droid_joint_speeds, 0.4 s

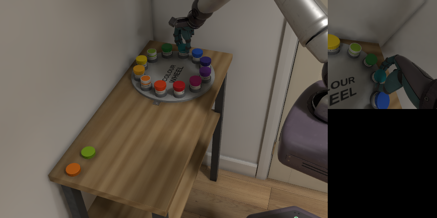R joints 25 62 -1 71 -11 11 15, 679 -285 57, 0 0 -100, 87 -50 0, 45, tips 14 17 124, 24 76 125, 7 77 125, -10 41 59, -22 41 54. Torso joints 701. Base. Camera 11 785 848, 44 -60 -66, -83 -56 -4

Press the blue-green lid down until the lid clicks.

[0.01, -0.09, 0.02, 0.03, 0.00, 0.06, -0.02, 0.54, 0.000, 0.000, 0.000, 0.000, 0.000, 0.000, -0.003, 0.000, 0.000, 0.000, -0.003, 0.012, -0.002, 0.002, 0.000, 0.000, 0.000, 0.000, 0.000]
